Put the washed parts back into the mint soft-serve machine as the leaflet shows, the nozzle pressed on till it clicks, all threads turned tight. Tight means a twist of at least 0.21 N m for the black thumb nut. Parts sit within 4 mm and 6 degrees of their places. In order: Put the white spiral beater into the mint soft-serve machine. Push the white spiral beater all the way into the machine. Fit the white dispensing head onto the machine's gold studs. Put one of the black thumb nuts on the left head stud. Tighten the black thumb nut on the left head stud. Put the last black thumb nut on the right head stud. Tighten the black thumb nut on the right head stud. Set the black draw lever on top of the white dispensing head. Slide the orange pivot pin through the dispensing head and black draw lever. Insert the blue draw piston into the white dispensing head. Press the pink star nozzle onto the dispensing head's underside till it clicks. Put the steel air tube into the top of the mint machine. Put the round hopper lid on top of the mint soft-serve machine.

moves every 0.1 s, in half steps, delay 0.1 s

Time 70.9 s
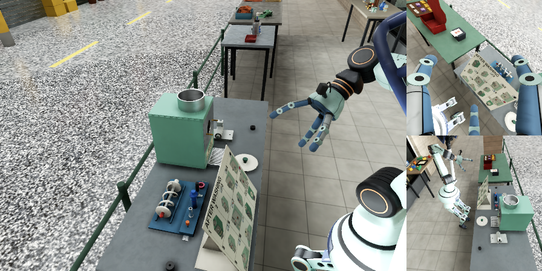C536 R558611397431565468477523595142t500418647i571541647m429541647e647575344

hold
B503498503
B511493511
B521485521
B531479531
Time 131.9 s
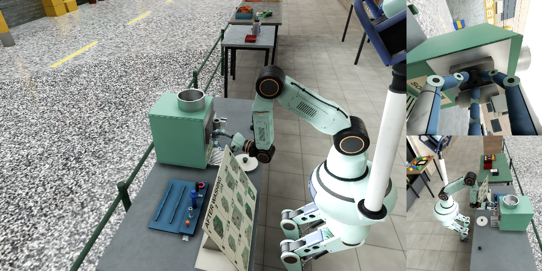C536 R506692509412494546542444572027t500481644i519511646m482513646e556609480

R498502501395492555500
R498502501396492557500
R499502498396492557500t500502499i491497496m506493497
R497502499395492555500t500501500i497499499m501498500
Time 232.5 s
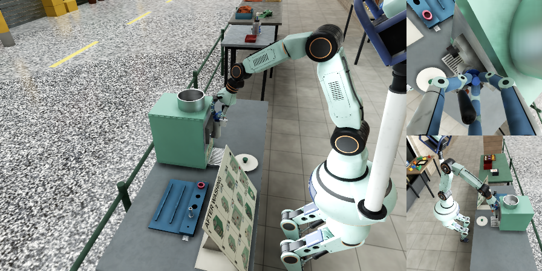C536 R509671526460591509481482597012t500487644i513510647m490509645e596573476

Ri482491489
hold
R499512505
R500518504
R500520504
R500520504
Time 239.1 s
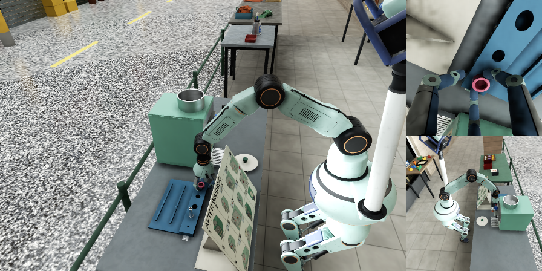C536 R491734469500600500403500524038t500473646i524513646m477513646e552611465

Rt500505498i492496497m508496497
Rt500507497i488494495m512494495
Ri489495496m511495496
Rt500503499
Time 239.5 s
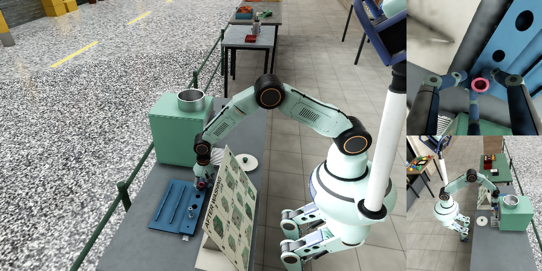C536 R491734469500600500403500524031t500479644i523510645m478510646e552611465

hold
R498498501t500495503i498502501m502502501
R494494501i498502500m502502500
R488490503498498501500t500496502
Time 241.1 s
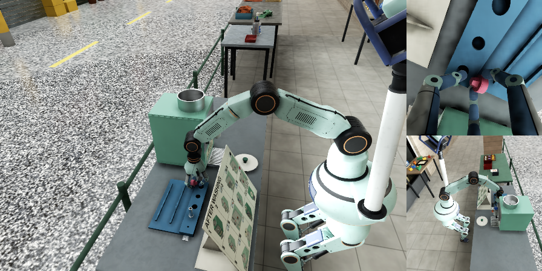C536 R480733472500600500403500523035t500476646i523512646m477512646e548618466

R500502500
hold
hold
hold
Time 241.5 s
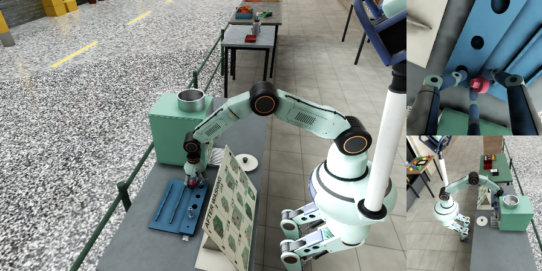C536 R480734472500600500403500523035t500476646i523512646m477512646e548618466

R503498501
R507496500
R509498499
R508500498
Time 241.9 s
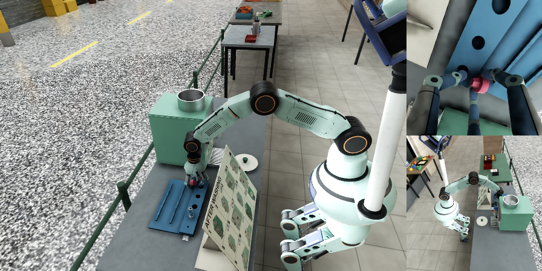C536 R481733472500600500403500523035t500476646i523512646m477512646e549617466

R508502498
R508502498
hold
hold
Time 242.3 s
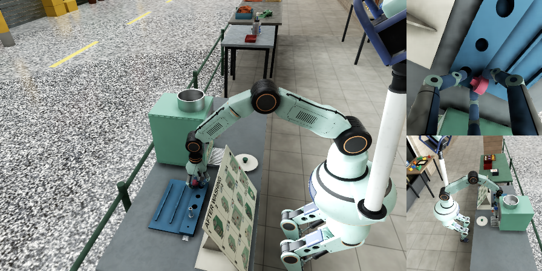C536 R482733471500600500403500523035t500476646i523512646m477512646e550616466

hold
Rt500504499i493497498m508496498
Rt500509497i486493495m514493495
Rt500513494i481490491m519490491
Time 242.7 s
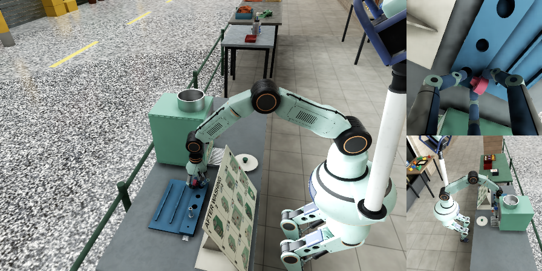C536 R482733471500600500403500523033t500478645i523512646m478511646e549616466

Rt500510495
hold
Rt500504498
hold
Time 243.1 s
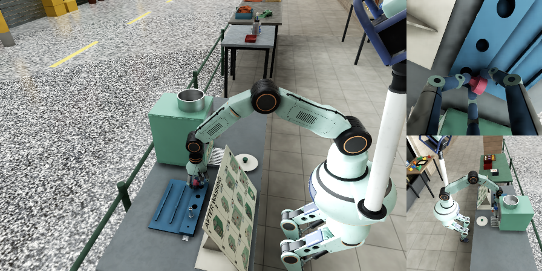C536 R482733471500600500403500523025t500484642i522508645m479507645e549616466

Ri481495492m518495492
R500496500
R500482500
R503464501500502500500
R509452504500508500500
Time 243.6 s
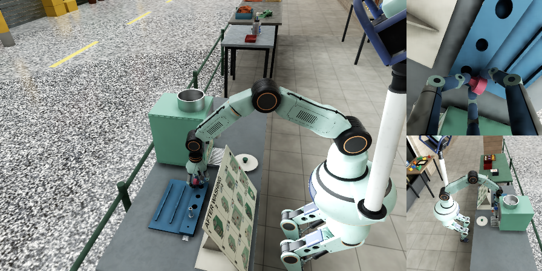C536 R482729471500600500403500524025t500484642i522508645m479508645e551613466

R522448510497516499500
R549450524494540501500t500504499
R578456542491562505500
R597478566492572510500
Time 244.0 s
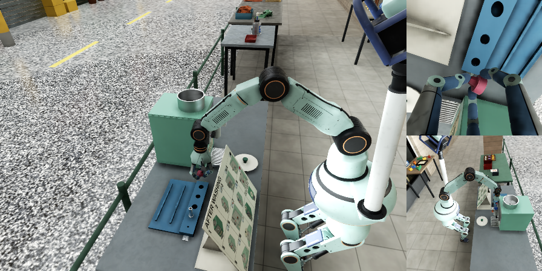C536 R493719477497600496413499550025t500484643i522508645m479508645e560600469

R598500586495570515500t500504498
R582524596506554526500
R562538593521532536500
R541532585531510540500
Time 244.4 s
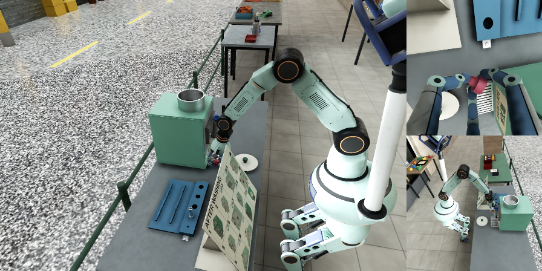C536 R510723496476597505442481579025t500484643i522508645m479508645e571590476

R523518575537496543500m518496492
R513506565538484545500
R510498559536476546500
R503492549536474546500
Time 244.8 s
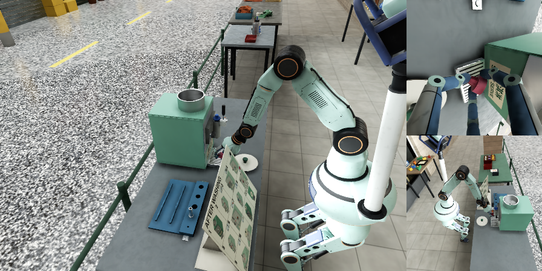C536 R513724511445580525448444565025t500484643i522508645m479508645e571592482

R501492541536472546500
R499492538537472548500
R498492536538474549500
R494494534543474553500m519496492
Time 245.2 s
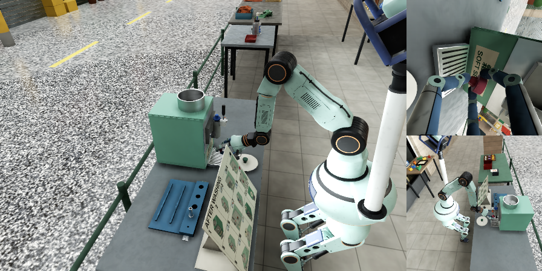C536 R512721520417548528463415536025t500484643i522508645m479508645e566604495

R491498531548474553500
R487500529542482547500
R483494522533488536500i480496491
R487480510519494521500
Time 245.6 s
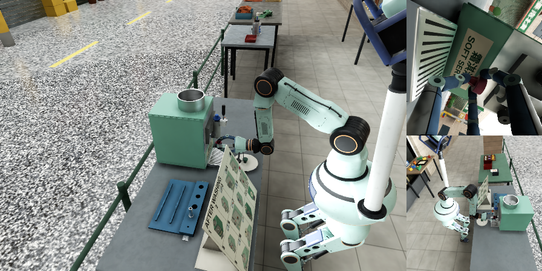C536 R509718526403510524491401505025t500484643i522508645m479508645e562626509

R495468503507498508500
R499476498
hold
hold
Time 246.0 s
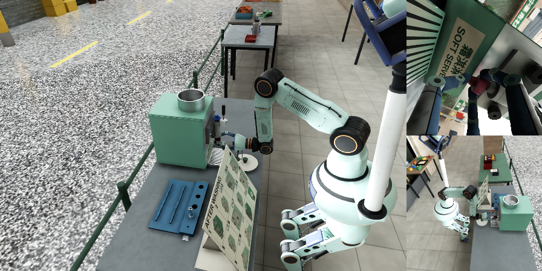C536 R509714526403506524495400502025t500484643i522508645m479508645e563624509

hold
hold
R496498498499500498500
R494496494500500496500m519497492
R495494496500500496500
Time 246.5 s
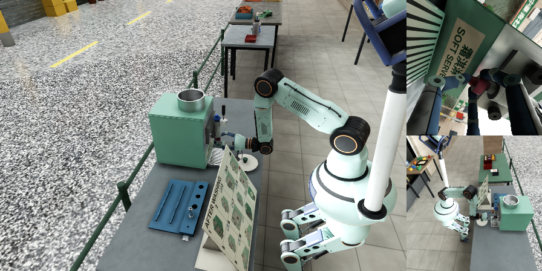C536 R508713526403507524494400503025t500484643i522508645m479508645e563622508

R497490499
R498488501
R500488500
R500488500
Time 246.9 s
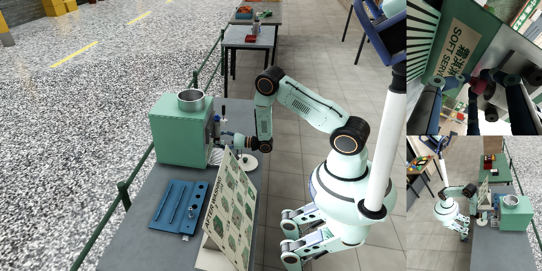C536 R507711526403508524492400503025t500484643i522508645m479508645e564620507

R500488500
R500490500
R500492500
Ri480497492
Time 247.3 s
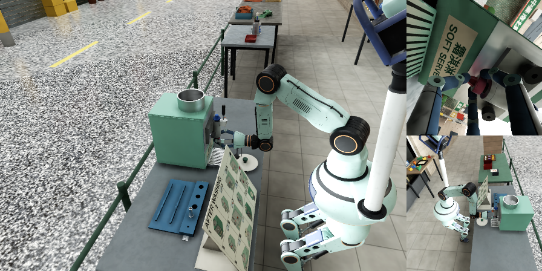C536 R507710526403508524492400503025t500483643i522507645m479508645e564618506

Ri480498492
hold
Rt500507496i478497490m521496491
R500492500498500497500t500509496i476495489m523495490
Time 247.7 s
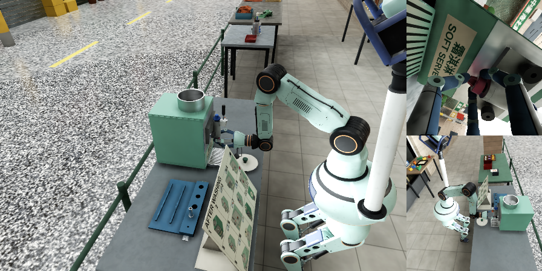C536 R507709526403508524492400503025t500483643i522507645m479507645e564618506

R499486498497500490500i475495488m523495489
R501482497497500488500
R502480499497500488500t500511495i476496489
R502476499498500489500t500512494
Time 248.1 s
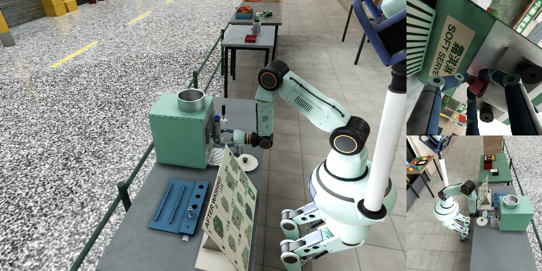C536 R507708525404515523485401505025t500481644i521506644m479505644e567610504

R502476499498500492500
R501474497498500497500i478495489m522495489
R502470499499500498500
R502472499502498499500
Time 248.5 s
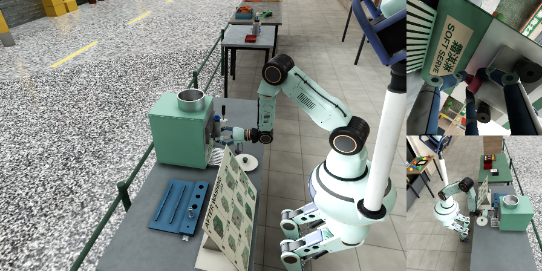C536 R508706526405522523479403507029t500475646i522500643m479500644e570605501

R501474497500498500500
R502476499
Rt500522491i478503491
R503480498502500503500
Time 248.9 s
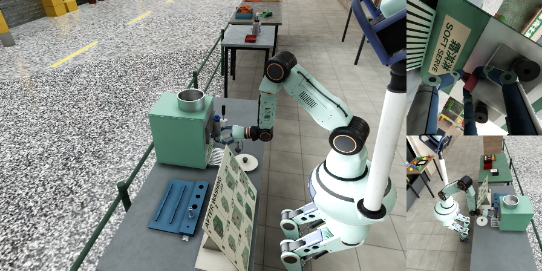C536 R507704526406525522476403507033t500471647i522496643m479496643e571603501

hold
hold
R502492496501500506500
R502504496502500511500
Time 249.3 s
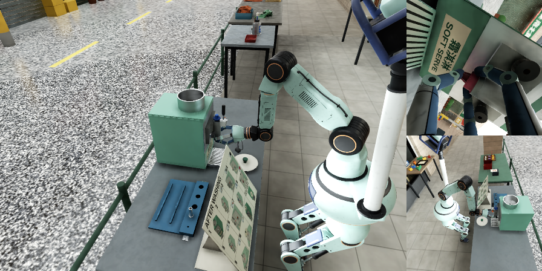C536 R508704526406524523476403506033t500470647i522496643m478496643e571603501

R502516499502500511500
R502522499501500509500t500516494i485497493m516497493
R501522497t500502500i494497498m506497498
R501522497t500493502i500497500m499497500
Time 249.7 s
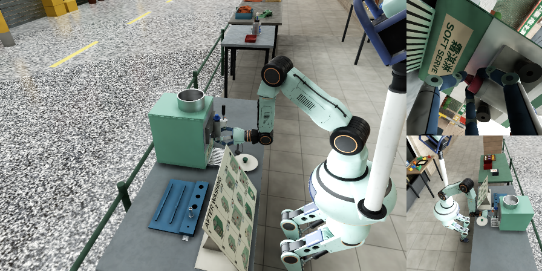C536 R508707526404517523484401505027t500479645i522503644m479502644e567610504

R501524497499500498500t500490502i502498499m498498499
R503524498t500489501i504499499m496499499
Rt500492500i509509501m491510501
Rt500496500i507513502m493513502
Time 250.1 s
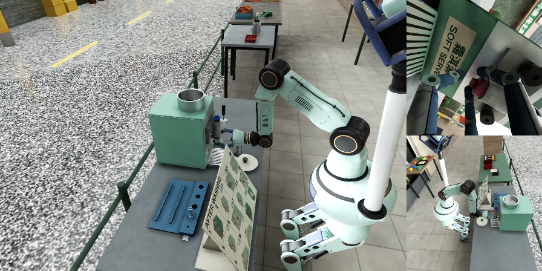C536 R507709526404516523484401505037t500468647i524501643m476500643e566613505

Ri504513502m495513502
Ri501509502m499509502
hold
Ri500503501m500503501
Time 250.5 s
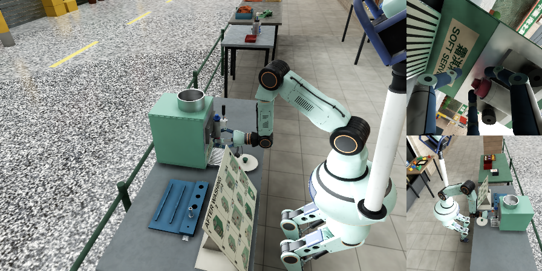C536 R508710525404517523484401505051t500466647i530515646m470515646e566613505

R501502497
hold
hold
hold
R517498497
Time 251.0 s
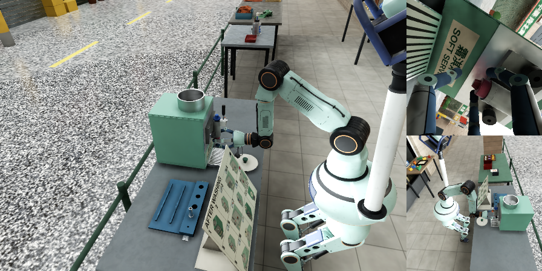C536 R508710525404517523484401505052t500466647i529517647m471516647e566613505

R534496494t500506500i495497500m506497500
R548500490502500499500t500512500i490494500m511494500
R554506485504500495500t500512500i490494500
R547512477514498480500t500505499i493496498m507497498
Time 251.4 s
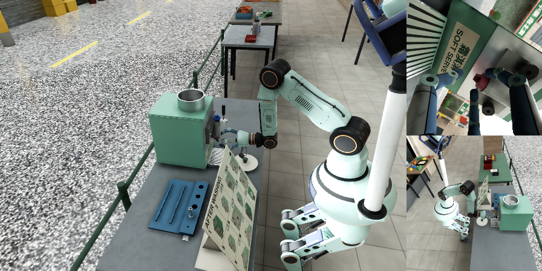C536 R516710523404518523483402504038t500473647i524514647m477513647e568613507

R535518472523496463500t500503500i496498500m503499500
R524520465530492452500t500506498i492496497m509495497
R514520464532486448500t500502501i499500501m500500501
R503518466531482447500t500506498i492496497m508495497
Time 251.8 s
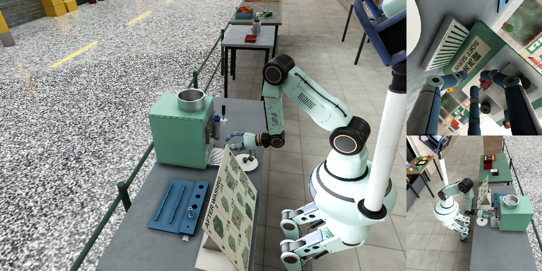C536 R523715517411539524457411485022t500480646i516509645m484509646e570602499

R496518465533480446500t500498501i503502501m496502501
R488514468533476446500
R481510467531472447500
R476506468527468447500
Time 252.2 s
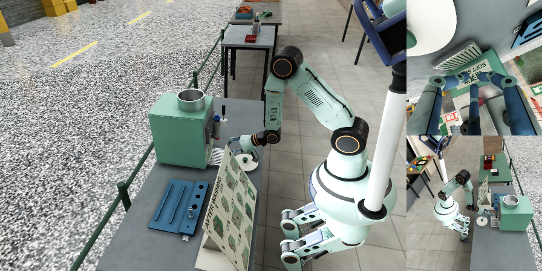C536 R522719510428566524432441456024t500480646i517510646m483510646e573591485

R472502465522466447500i501500501
R470498464517464450500
R470496464512464453500
R475494470506472466500
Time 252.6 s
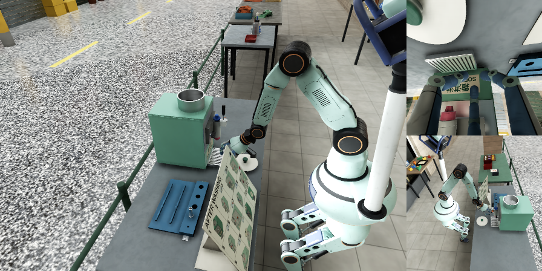C536 R517720502451585520432476431027t500479647i519511647m481511646e576585476

R483494480499482482500
R487496487498488489500
R488498491501488490500
R489498493501490490500
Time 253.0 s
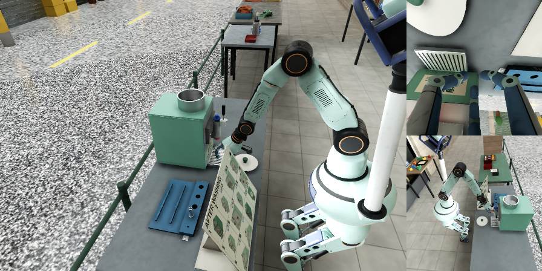C536 R514719498461591514439486422027t500479647i519511647m481511646e576585475

R488496491498490489500
R486496485497488490500
R479494480496482489500
R457486463490466483500
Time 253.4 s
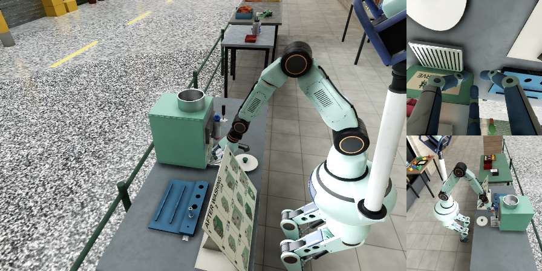C536 R511718495467594510445490417027t500479647i519511647m481511646e575586474

R435480441485452479500
R424478422484446484500
R425480412485448490500
R432480408487452498500
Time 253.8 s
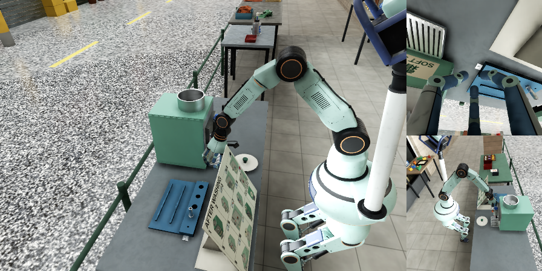C536 R497714481479597491475486404027t500479647i519511647m481511646e568592472

R439480404490456503500
R448480401495464508500
R456478394496468509500
R464478391498472508500
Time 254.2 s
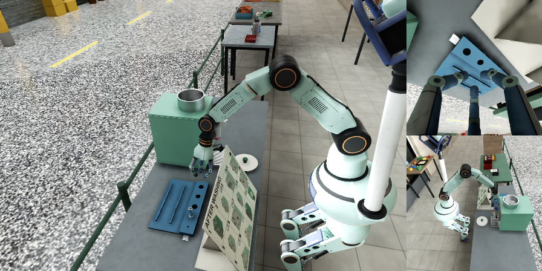C536 R485710460482596480506481402027t500479647i519511647m481511646e563595464

R469478388499476510500
R474482390500478512500
R479492398500482512500
R487518427499488510500
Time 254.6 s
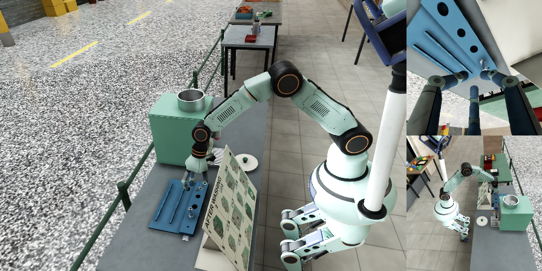C536 R478705436479595477525482405027t500479647i519511647m481511646e562596455

R491538454499492505500
R496540481
R500534496
hold
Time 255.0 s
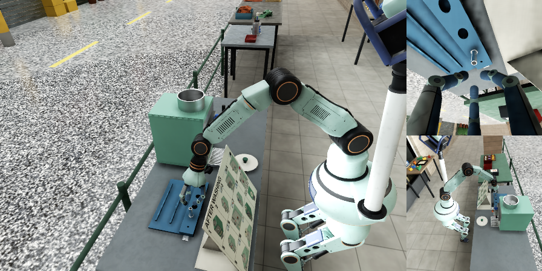C536 R476712427477594475531483406027t500479647i519511647m481511646e558601452

R500506500
R500500500
hold
hold
hold
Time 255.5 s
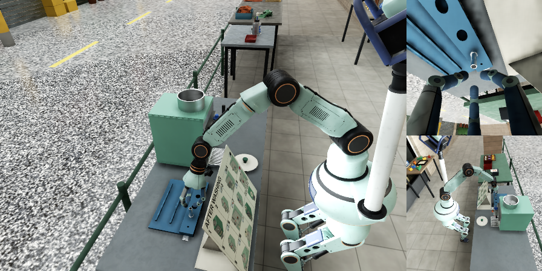C536 R476714427477594475530483406027t500479647i519511647m481511646e558601452

hold
R498500501
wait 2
R503514501
R504532502
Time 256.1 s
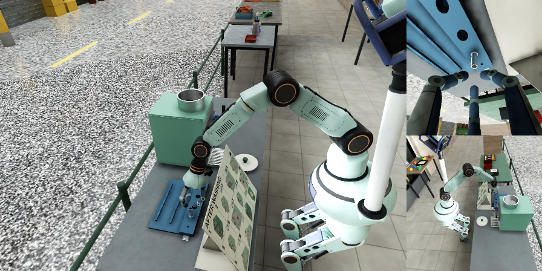C536 R476715427477594475531483406027t500479647i519511647m481511646e558602452

R502542503
R499542503t500505500i495498500m504498500
R501534502
R501524502t500505500i495497500
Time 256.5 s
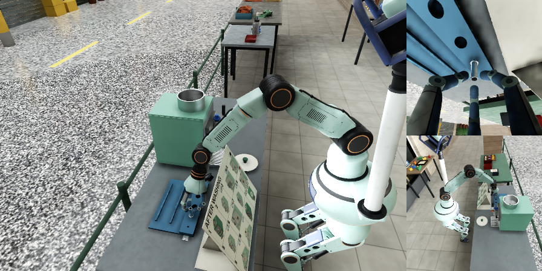C536 R477723428477594475530483406021t500482647i516509647m483510646e555606452

R500512500t500505500i495497500m504498500
Rt500505500i495497500m504498500
Rt500505500i495497500m504498500
Rt500501500i498499499m501499500
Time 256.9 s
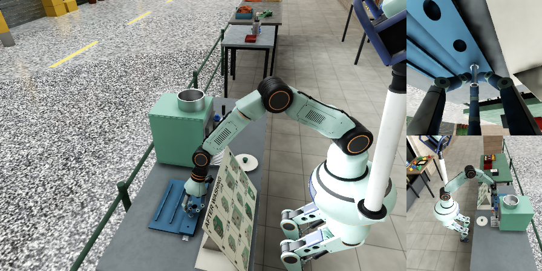C536 R477725428477594475531483406013t500487647i512507648m486508647e554607452

Rt500505497i492495495m507496496
Rt500510494i486492491m513492492
Rt500513493i483490489m516491490
R500500500
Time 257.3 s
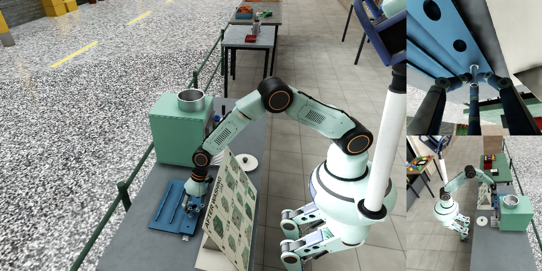C536 R477725428477594475530483406010t500488646i511507646m487507646e554607452

R500498500
R500482500i485491490
R500464500
R499452503
